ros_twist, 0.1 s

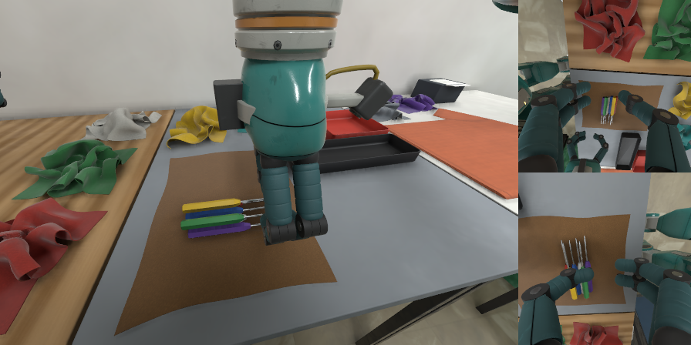R 325 -63 89, -1 0 -100, -100 2 1, 26, tips 0 -22 130, 12 21 131, -12 21 131. L 370 171 210, -1 0 -100, 100 0 -1, 39, tips 0 29 145, 12 -28 146, -12 -28 146. Base. Head -12 38. Camera 192 -18 248, 77 -17 -61, -21 -98 0

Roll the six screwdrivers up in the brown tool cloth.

right_twist: {linear: {x: -0.031, y: -0.023, z: 0.006}, angular: {x: 0.00, y: 0.00, z: 0.00}}
right_gripper: {position: 0.026}
right_thumb: {thumb_x: 0.000, thumb_y: 0.000, thumb_z: 0.000}
right_index: {index_x: 0.000, index_y: 0.000, index_z: 0.000}
right_middle: {middle_x: 0.000, middle_y: 0.000, middle_z: 0.000}
left_twist: {linear: {x: 0.000, y: 0.000, z: 0.000}, angular: {x: 0.00, y: 0.00, z: 0.00}}
left_gripper: {position: 0.040}
left_thumb: {thumb_x: 0.000, thumb_y: 0.000, thumb_z: 0.000}
left_index: {index_x: 0.000, index_y: 0.000, index_z: 0.000}
left_middle: {middle_x: 0.000, middle_y: 0.000, middle_z: 0.000}
cmd_vel: {linear: {x: 0.000, y: 0.000}, angular: {z: 0.00}}
head: {pan: 0.00, tilt: 0.00}
